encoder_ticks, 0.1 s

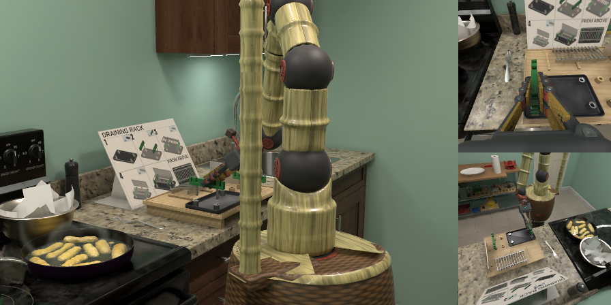R joints 26 -3 43 115 110 40 29, 573 -75 132, 73 32 -60, 41 -91 1, 13. Torso joints 276. Base. Camera -945 851 579, 82 -54 -20, -55 -83 0
2342,2013,2533,3360,3296,2504,2377,13,276,0,0,2048

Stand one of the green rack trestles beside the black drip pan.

2337,2012,2544,3362,3308,2508,2364,0,276,0,0,2048
